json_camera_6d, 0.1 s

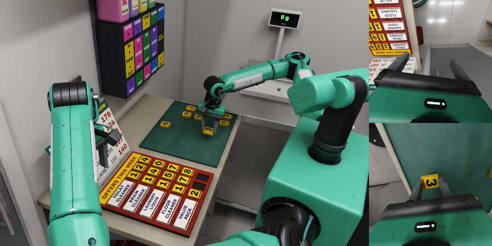R 109 25 1344, -6 82 57, -94 -23 24, 43. L -235 126 723, -5 83 56, -52 45 -72, 110. Camera 1730, 5 -83 -56
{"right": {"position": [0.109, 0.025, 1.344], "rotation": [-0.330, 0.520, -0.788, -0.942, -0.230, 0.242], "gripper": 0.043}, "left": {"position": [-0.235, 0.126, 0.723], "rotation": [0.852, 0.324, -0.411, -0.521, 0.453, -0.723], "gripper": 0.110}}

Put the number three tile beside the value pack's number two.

{"right": {"position": [0.100, 0.054, 1.299], "rotation": [-0.329, 0.516, -0.791, -0.943, -0.230, 0.242], "gripper": 0.033}, "left": {"position": [-0.234, 0.126, 0.723], "rotation": [0.852, 0.325, -0.411, -0.521, 0.454, -0.722], "gripper": 0.110}}
